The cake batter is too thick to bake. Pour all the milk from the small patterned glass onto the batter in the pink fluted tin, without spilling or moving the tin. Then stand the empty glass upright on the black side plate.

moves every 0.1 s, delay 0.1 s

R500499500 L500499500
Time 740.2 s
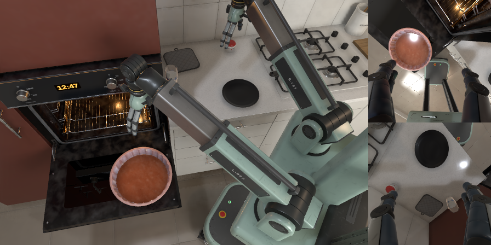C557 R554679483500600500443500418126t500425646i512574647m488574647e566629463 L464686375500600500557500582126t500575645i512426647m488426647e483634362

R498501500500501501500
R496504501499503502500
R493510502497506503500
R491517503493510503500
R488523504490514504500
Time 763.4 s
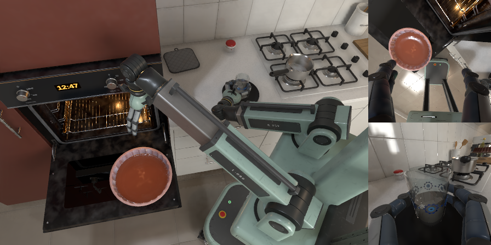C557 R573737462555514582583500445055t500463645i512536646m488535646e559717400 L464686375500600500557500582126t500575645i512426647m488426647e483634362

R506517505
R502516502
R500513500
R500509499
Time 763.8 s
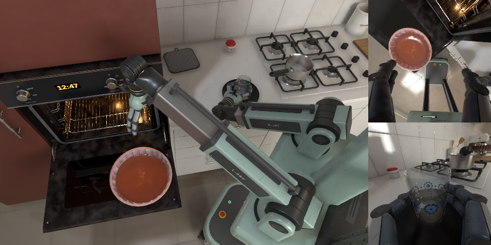C557 R575743464557514581581500442055t500463645i512536646m488535646e559722404 L464686375500600500557500582126t500575645i512426647m488426647e483634362

R500506499
hold
hold
hold
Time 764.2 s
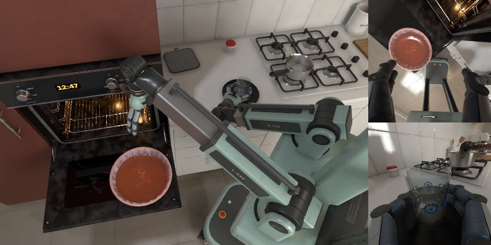C557 R575745464557514581581500442055t500463645i512536646m488535646e559724404 L464686375500600500557500582126t500575645i512426647m488426647e483634362

Rt500516497i500487498m500487498
Rt500499500i500499500m500499500
Rt500498500i500502500m500502500
Rt500496500i500504500m500504500
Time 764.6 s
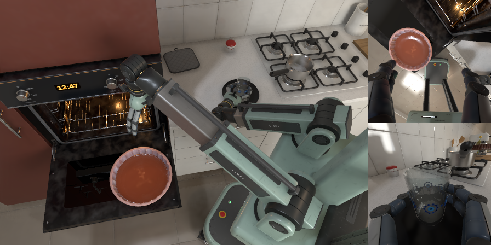C557 R575745464557514581581500442058t500461645i512536647m488536647e559724404 L464686375500600500557500582126t500575645i512426647m488426647e483634362

Rt500491500i500511500m500511500
Rt500488500i500513500m500514500
Rt500491500i500510500m500510500
Rt500496501i500504500
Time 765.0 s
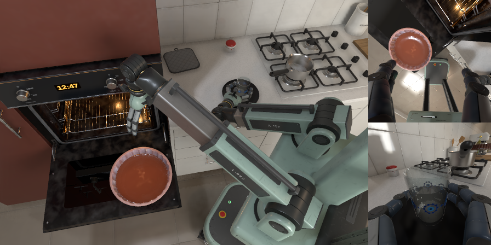C557 R575746464557514581581500442078t500451645i512547647m488547647e559724404 L464686375500600500557500582126t500575645i512426647m488426647e483634362

Ri500501500m500501500
Rt500501500
R498499498t500490500i500511500m500511500
R496498495t500478500i500523500m500523500
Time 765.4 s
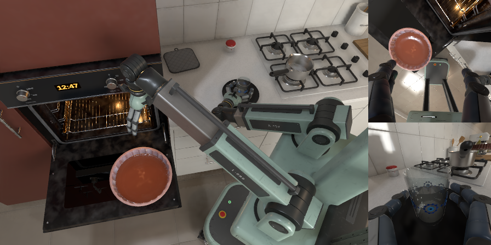C557 R575746464557514581581500442082t500449646i512549647m488549647e559724404 L464686375500600500557500582126t500575645i512426647m488426647e483634362

R491496487t500478501i500519501m500519501
R485493479t500486500i500512500m500513500
R478489470t500493499i500507499m500506499
R474484464i500504499m500504499
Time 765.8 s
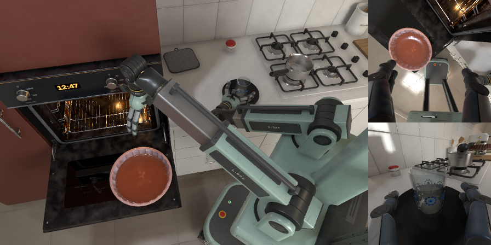C557 R572744458557514581581500442126t500427646i512570647m488571647e557724401 L464686375500600500557500582126t500575645i512426647m488426647e483634362

R473482462t500498499
R475481465
R480484471
R486487480
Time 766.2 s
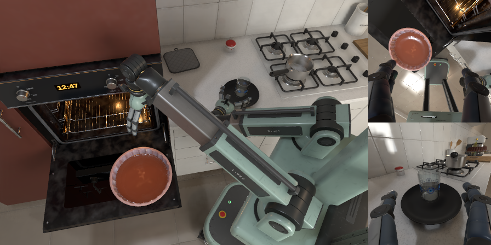C557 R562738446557514581582500442126t500425646i512573647m488574647e550719391 L464686375500600500557500582126t500575645i512426647m488426647e483634362

R491493488
R496496495
hold
hold
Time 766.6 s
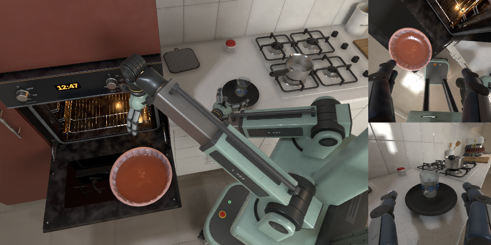C557 R559736441557514581581500442126t500425645i512574647m488574647e546717387 L464686375500600500557500582126t500575645i512426647m488426647e483634362

hold
hold
hold
hold
